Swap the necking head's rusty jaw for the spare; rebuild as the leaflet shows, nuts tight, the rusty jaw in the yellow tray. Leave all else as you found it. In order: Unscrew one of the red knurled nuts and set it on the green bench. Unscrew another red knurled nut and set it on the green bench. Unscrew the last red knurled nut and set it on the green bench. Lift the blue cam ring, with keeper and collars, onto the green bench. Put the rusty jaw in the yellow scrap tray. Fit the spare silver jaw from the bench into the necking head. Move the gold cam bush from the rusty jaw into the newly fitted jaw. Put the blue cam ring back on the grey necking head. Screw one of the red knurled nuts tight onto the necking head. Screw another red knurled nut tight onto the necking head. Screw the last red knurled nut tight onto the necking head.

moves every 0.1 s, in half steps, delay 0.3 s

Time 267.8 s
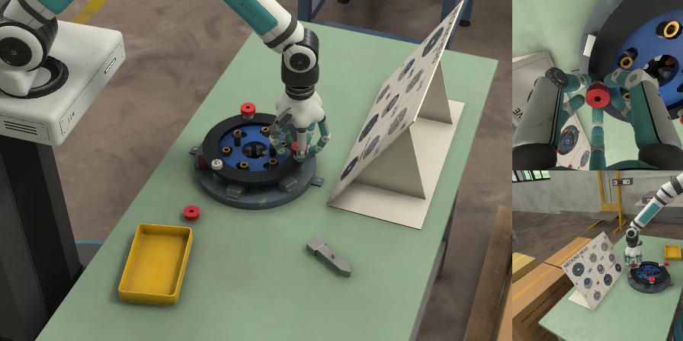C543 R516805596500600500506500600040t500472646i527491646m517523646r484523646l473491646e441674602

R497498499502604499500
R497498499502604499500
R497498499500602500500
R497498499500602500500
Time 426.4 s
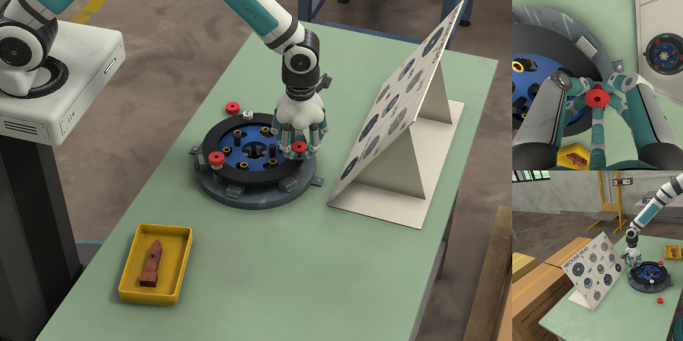C543 R517806596500600500487500401027t500478646i521494646m512517646r488518646l479493646e441674602

R497498499500604500500
R497498499500604500500
R497498499500594500500
R497498499499558498500
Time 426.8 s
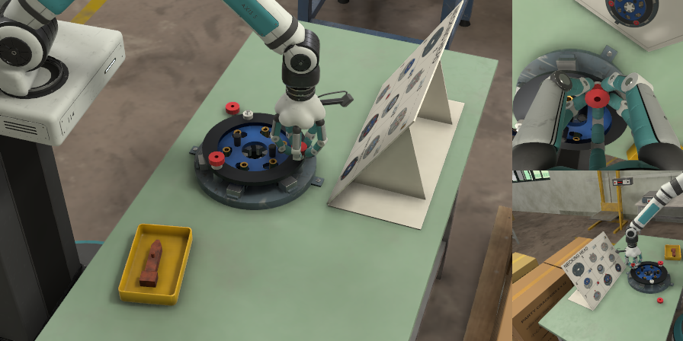C543 R516806596500600500427500432027t500478646i520494646m512517646r488518646l479493646e441674602

R497498499499520498500
hold
hold
R497498499500498500500t500508497i489502495m493491495r506490495l511504495
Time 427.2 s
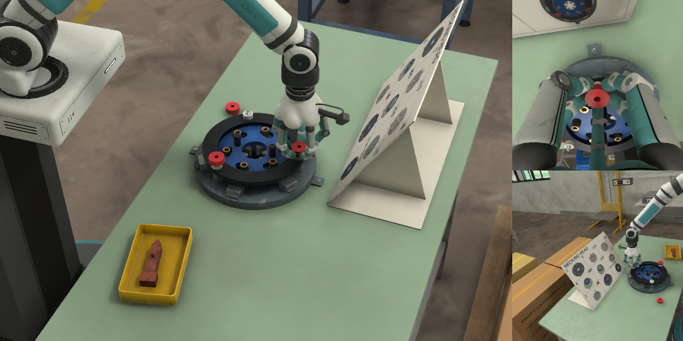C543 R516806596500600500400500491027t500478646i520494646m512517646r488518646l479493646e441674602

R497498499500494500500t500499500i499500500m500499500r500499500l501500500
R497498499500494500500i501500500m501500500r500501500l499500500
R498498501500494500500m501500500r500501500
R498498501500494500500t500500499i500500499m500500499l500500499
R497498499500488500500t500499499i500499499m500501499r500501499l499500499
